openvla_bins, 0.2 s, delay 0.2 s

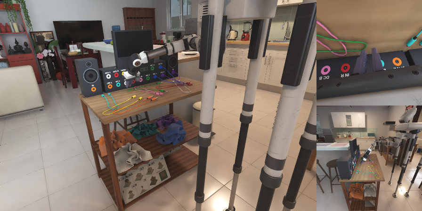R -215 -146 1283, -34 64 69, -71 31 -63, 14. Base. Camera 1209, -5 -92 -39

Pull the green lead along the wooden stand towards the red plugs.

128 128 128 128 128 128 32 128 128 128
